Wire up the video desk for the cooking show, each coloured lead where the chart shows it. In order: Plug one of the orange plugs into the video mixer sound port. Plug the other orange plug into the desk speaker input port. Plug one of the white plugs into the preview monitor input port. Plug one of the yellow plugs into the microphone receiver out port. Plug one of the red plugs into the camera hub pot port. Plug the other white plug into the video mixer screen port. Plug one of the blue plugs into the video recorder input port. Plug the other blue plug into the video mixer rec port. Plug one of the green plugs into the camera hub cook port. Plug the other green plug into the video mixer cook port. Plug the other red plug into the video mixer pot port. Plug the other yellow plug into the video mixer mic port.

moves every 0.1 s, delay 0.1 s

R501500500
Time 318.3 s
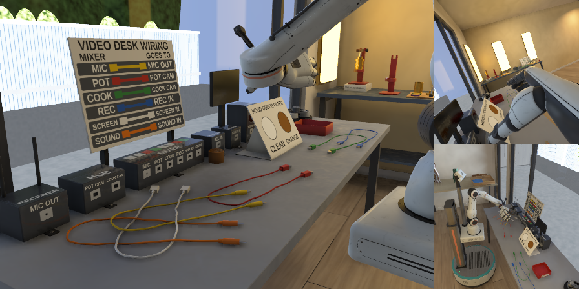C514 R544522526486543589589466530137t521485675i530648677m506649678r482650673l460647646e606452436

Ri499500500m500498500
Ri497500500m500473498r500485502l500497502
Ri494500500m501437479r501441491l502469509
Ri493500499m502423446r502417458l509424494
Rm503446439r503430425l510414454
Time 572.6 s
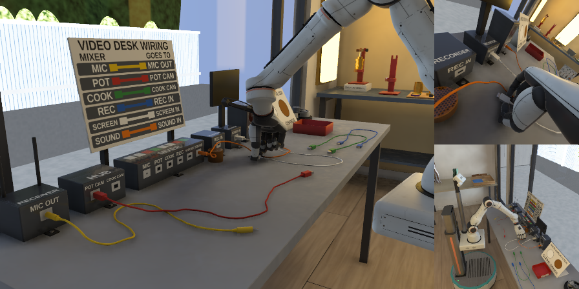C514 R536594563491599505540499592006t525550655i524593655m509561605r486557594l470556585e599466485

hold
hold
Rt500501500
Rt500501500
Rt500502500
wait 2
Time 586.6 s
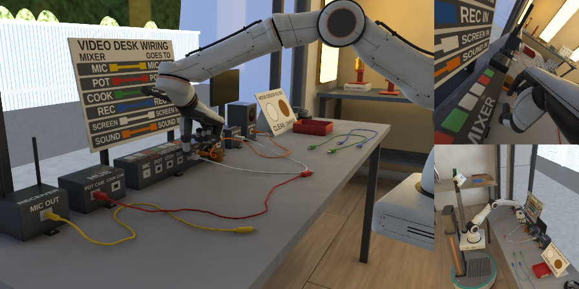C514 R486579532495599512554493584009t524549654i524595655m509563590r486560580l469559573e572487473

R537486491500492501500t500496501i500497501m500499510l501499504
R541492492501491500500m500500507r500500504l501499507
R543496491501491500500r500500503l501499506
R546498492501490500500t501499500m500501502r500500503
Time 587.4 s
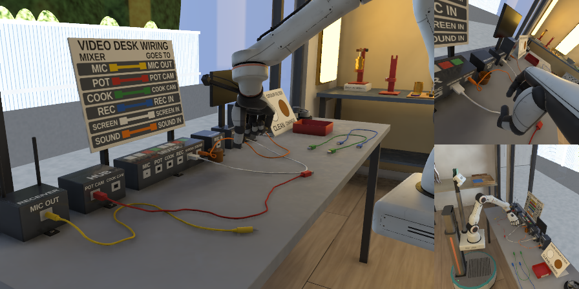C514 R522572525487599511529493596014t525542655i524592657m509562605r486557592l469555584e609457466

R547498526501489501500
R543498534501489501500
R540498538501489501500
R537499538502490501500
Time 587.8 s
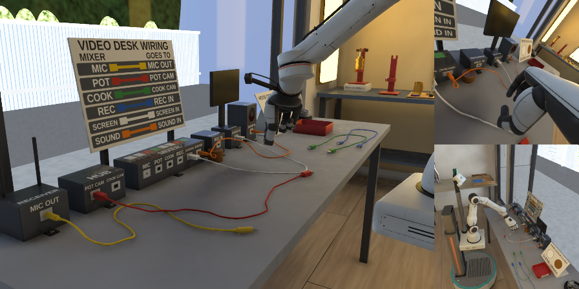C514 R542572536483598509511493599014t525542655i524592657m509562605r486557594l469555584e630452464

R537499538502490501500
R536499537503490502500
R534498535503491502500
R532498534503491502500
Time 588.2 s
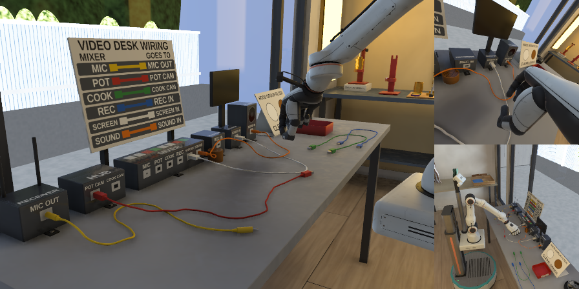C514 R557572552479598508494491599014t525542655i524592657m509562605r486557594l469555584e639451461

R530498533503491503500
R527499528501493502500
R523498524500494501500
R522496526500494501500
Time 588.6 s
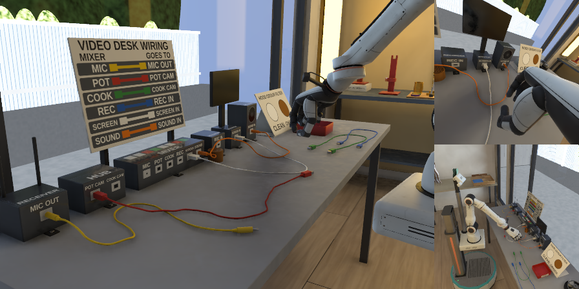C514 R570573564475597506480489597014t525542655i524592657m509562605r486557594l469555584e639451462

R527496530499492500500
R533497534497490499500
R537499538497490499500
R537500539497490499500
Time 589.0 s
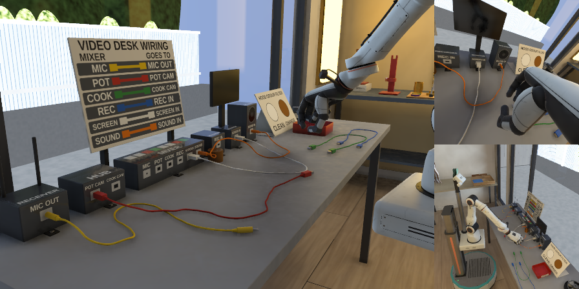C514 R581572577474597500467491594014t525542655i524592657m509562605r486557594l469555584e638452470

R537500539498489499500
R538500539498489499500
R537500539499489500500
R537500539499489500500
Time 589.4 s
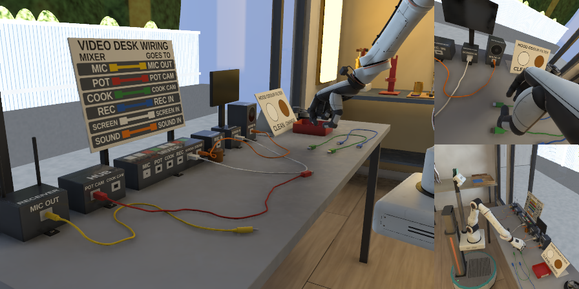C514 R598572593476597492452495587014t525542655i524592657m509562605r486557594l469555584e639456488

R537500538499489500500
R536500537499489500500
R535500536499490500500
R534501535498490499500
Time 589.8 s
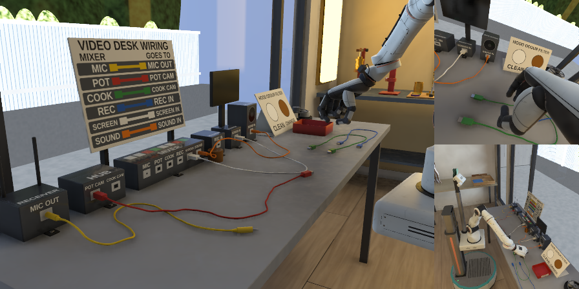C514 R614572610478597486437497577014t525542655i524592657m509562605r486557594l469555584e645465507

R532504533499490499500
R529509529499491500500
R522517522499493501500
R514524514500494500500
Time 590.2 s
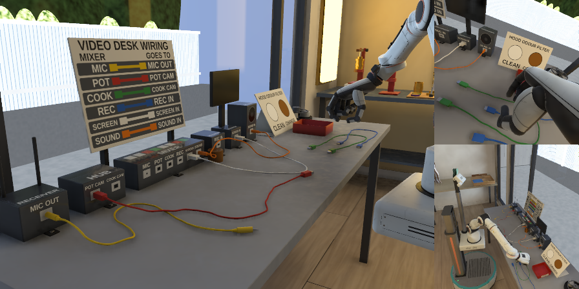C514 R628574624482596480425500566014t525542655i524592657m509562605r486557594l469555584e652480524

R506524505
R500519499501499500500
R498509497
R499502498
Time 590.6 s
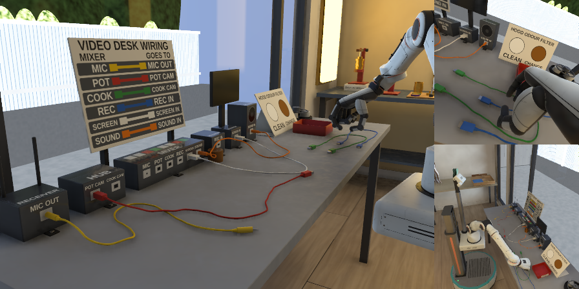C514 R632584628483596478421500562014t525542655i524592657m509562605r486557594l469555584e655489531

hold
hold
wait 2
R499498499
R499498498
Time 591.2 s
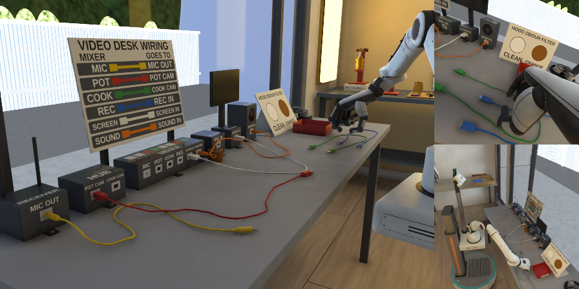C514 R632585628483596478422500562014t525542655i524592657m509562605r486557594l469555584e655489531

hold
hold
R499499498
R494502493503499497500
R488505486507499495500
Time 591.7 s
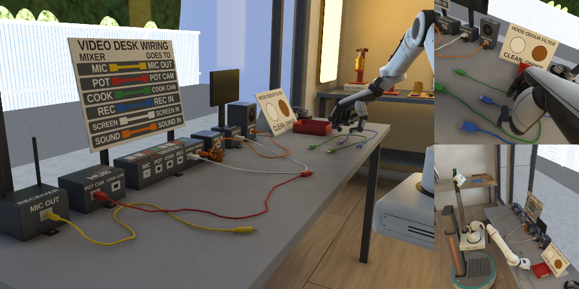C514 R632585627483596478422500562014t525542655i524592657m509562605r486557594l469555584e655489530

R484508480510499493500
R484510478510498493500
R488513483506498495500
R493515489
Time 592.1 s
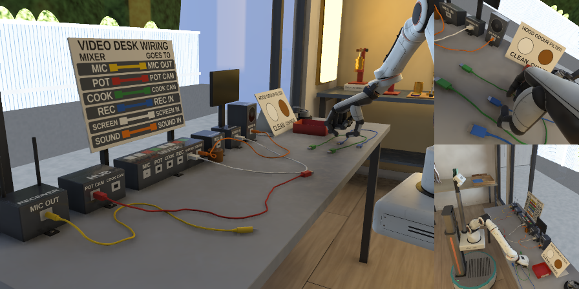C514 R626589621492599490420499560014t525542655i524592657m509562605r486557594l469555584e650478522

R497513494
R498509497
R499504498
R500503498
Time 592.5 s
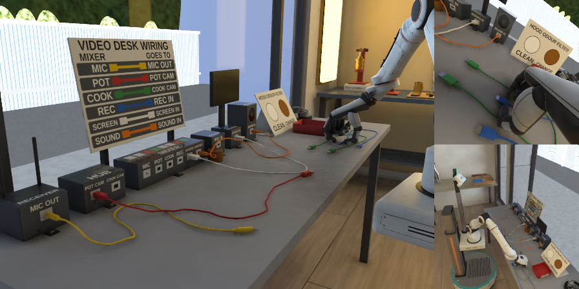C514 R624594618494599492420500560013t525542654i525591656m509562605r486557594l469555584e648477522

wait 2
Rt500504501i501496501
Rt500504500
Rt500504500i501496500
Rt500503500i500495500
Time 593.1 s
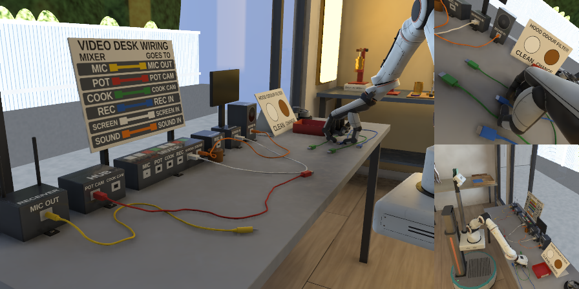C514 R624594618493599492420499560011t525544654i525589656m509562605r486557594l469555584e648477522

hold
Ri500496501
Rt500502501i500496501
Rt500498500i500500501
Rt500505497i501494497m500500498r500500498l501500499
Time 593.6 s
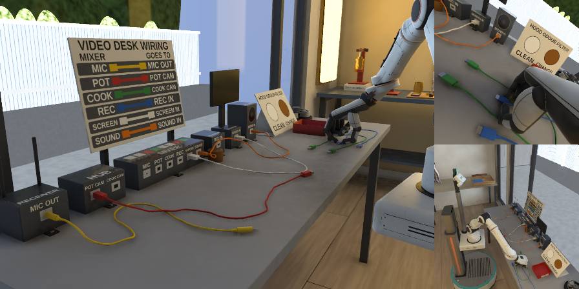C514 R624594618493599492420499560004t525548654i526583657m509562605r486557594l469555584e648477522

Rt501513494i502488493m500499495r500500496l501501496
Rt502518492i503484491r500500496
Rm500500495r500500496l501501496
Rt502518493i503483492m500500495r500500496l501501497
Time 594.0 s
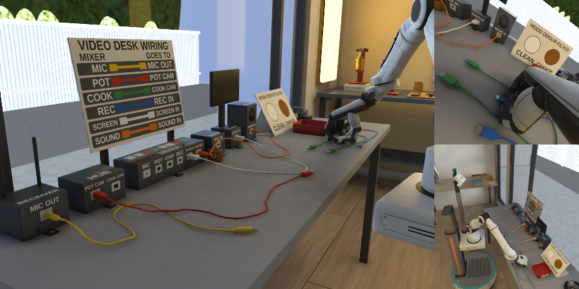C514 R624594618493599492420500560002t525549653i526582655m509561601r486557590l470556581e648477522

Rr500500496l501501497
Rt502518492m500500496r499501496l500501497
Rm500500496r499501496l500501497
hold
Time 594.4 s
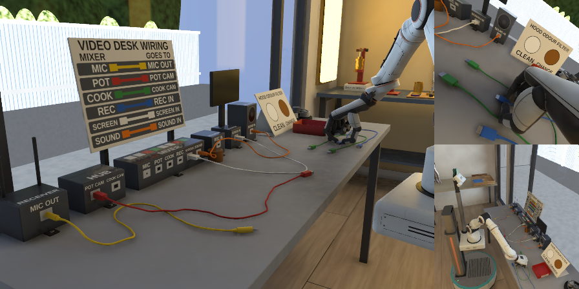C514 R624594618493599492420499560001t525549654i526582656m509561595r486558585l470558576e648477522

R500495499m500501496r500501496l500501497
R500484499
R498468499500503501500
R495454498499508502500i503483490m500502498r500502498l500500499
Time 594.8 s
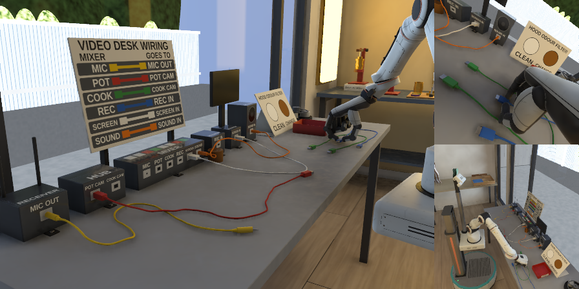C514 R624590618493599492420500560002t525549654i526582656m509562591r486559581l469559573e648476521

R490449496498512503500
R484450494498513504500
R477455490498513504500
R471458487498513505500
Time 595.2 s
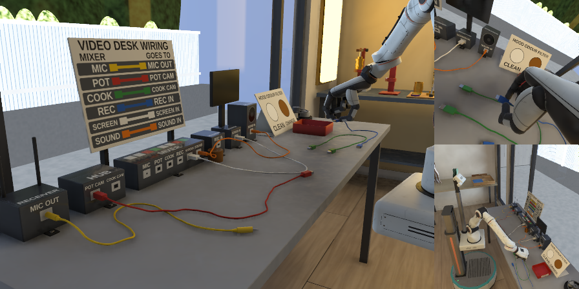C514 R618569616486599491432497574003t525549654i526582656m509564589r486560579l469559572e646467510

R465465484497513505500
R461474480498513505500
R458484477498513506500
R457491474499513507500
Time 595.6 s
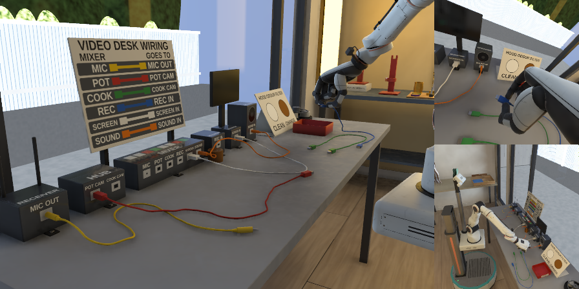C514 R602556609477597492449495586003t525549654i526582656m509564589r486560579l469559572e641459496

R457496472499512507500
R457498472500512507500
R457499472501512508500
R457499472502512508500
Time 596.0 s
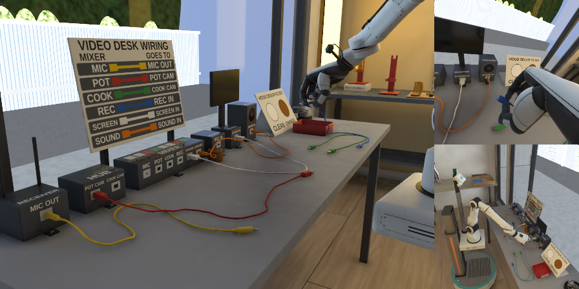C514 R582555598465594497468491594003t525549654i526582656m509564589r486560579l469559572e638454482

R461499475503512507500
R467500479504511506500
R478501484503509504500
R489501491502505501500
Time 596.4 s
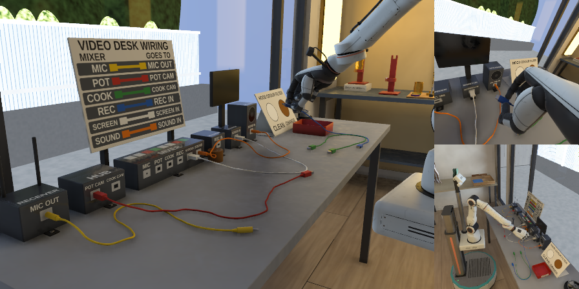C514 R566555588457590508486484598003t525549654i526582656m509564589r486560579l469559572e637452472

R494499496501503500500
R495499497500502500500
R494499497501502500500
R494499497501502500500
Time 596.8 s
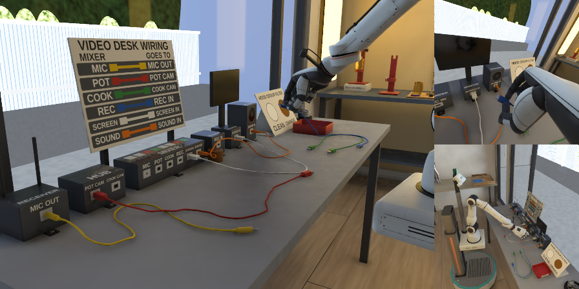C514 R563555586457589512491483598003t525549654i526582656m509564589r486560579l469559572e637452469

R495501496501502500500
R492502493499504499500
R484502489498508498500e496500499
R473504485496510498500
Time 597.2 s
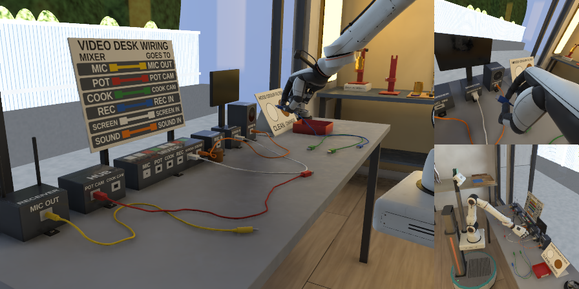C514 R560555585458590514496483598003t525549654i526582656m509564589r486560579l469559572e636451469

R461510477492513498500
R451512471490514499500
R453520473492513501500
R456519479494512503500
